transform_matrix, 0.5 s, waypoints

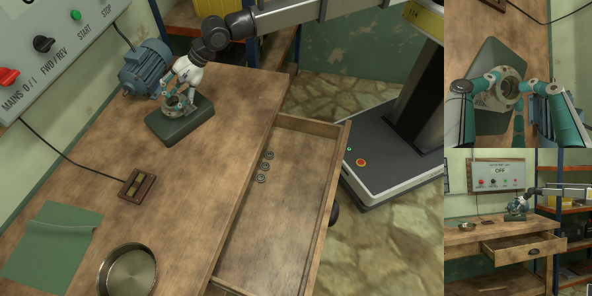R 986 -114 273, 72 -9 -69, 23 -90 36, 41, tips 0 -41 147, 8 4 139, -29 20 147. Camera 986 578 882, -10 -58 -81, -92 37 -15
matrix: 0.652 0.234 0.721 0.986 0.420 -0.904 -0.086 -0.114 0.631 0.358 -0.688 0.273; gripper: 0.041; thumb: 0.000 -0.041 0.147; index: 0.008 0.004 0.139; middle: -0.029 0.020 0.147

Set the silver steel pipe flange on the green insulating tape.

matrix: 0.676 0.248 0.694 0.987 0.420 -0.903 -0.086 -0.114 0.606 0.350 -0.715 0.267; gripper: 0.026; thumb: 0.000 -0.021 0.141; middle: -0.012 -0.003 0.137
